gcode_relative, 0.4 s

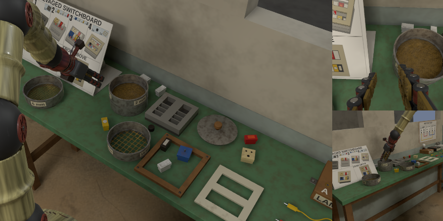R 586 446 148, 62 10 -78, 20 -98 3, 38. Camera -44 -421 1056, 55 44 -71, 67 -75 5

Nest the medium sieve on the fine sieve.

G91 G1 X-58.3 Y86.1 Z-20.3 A-0.1 B0.1 C7.2 S38.2
